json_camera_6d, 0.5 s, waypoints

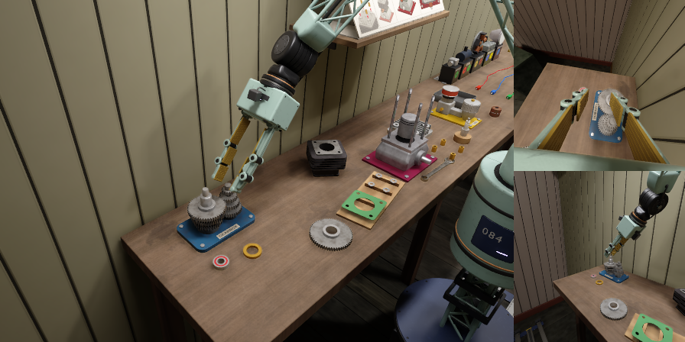R -67 16 978, -47 88 7, -70 -42 58, 56. Base. Camera 1680, 1 -82 -57
{"arm": {"position": [-0.067, 0.016, 0.978], "rotation": [-0.542, -0.221, -0.811, -0.698, -0.419, 0.581], "gripper": 0.056}, "base": [0.000, 0.000, 0.000]}

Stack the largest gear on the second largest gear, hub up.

{"arm": {"position": [0.112, 0.076, 0.981], "rotation": [-0.457, -0.144, -0.878, -0.811, -0.336, 0.478], "gripper": 0.061}, "base": [0.000, 0.000, 0.000]}
